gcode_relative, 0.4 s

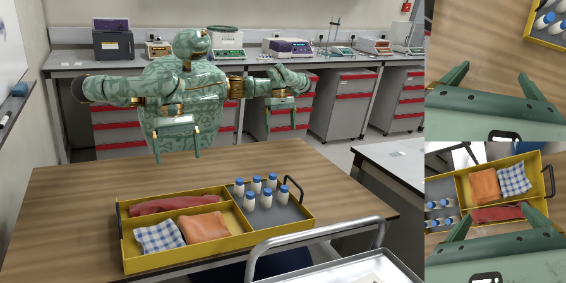R 636 -169 1008, 43 1 -90, 1 -100 -1, 108. L 451 303 969, 34 0 -94, 1 -100 1, 108. Base. Camera 1417 -383 1462, -83 34 -44, 36 93 5

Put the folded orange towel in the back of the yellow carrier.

T1 G91 G1 X-21.6 Y-6.1 Z2.9 A0.0 B-0.5 C0.0 S108.2
T2 G91 G1 X-2.2 Y0.0 Z0.8
